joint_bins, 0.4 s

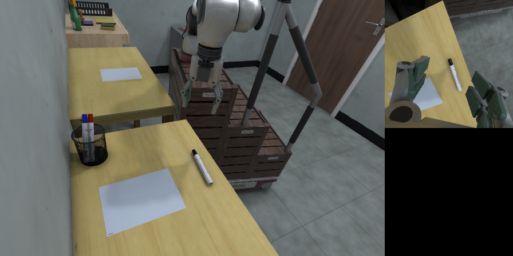R joints -86 35 88 0 57 20, 376 526 952, 0 0 -100, -91 42 0, 77. Camera 540 1053 1287, -22 -75 -62, -98 18 12

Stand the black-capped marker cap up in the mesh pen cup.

126 144 129 127 110 72 106
